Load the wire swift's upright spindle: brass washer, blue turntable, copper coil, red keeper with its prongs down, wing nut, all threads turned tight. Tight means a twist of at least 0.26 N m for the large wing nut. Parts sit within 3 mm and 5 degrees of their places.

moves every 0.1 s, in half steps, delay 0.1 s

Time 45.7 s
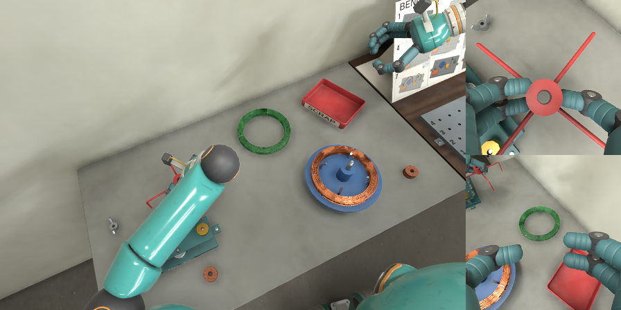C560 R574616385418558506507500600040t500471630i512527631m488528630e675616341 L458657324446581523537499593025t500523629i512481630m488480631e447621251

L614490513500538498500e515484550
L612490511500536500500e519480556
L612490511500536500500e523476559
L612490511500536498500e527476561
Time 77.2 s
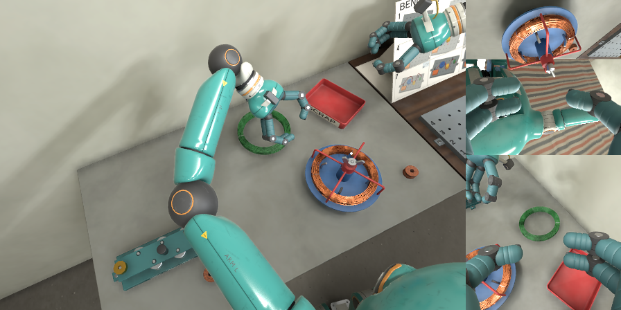C560 R574616385418557506507500600040t500471630i512527631m488528630e675616341 L530637350572564472558467574044t500531630i512470631m488470631e474621296

hold
hold
hold
hold
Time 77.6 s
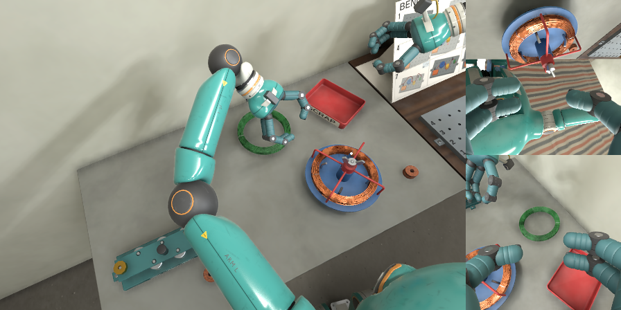C560 R574616385418557506507500600040t500471630i512527631m488528630e675616341 L530637350572564472558467574044t500531630i512470631m488470631e474621296

done
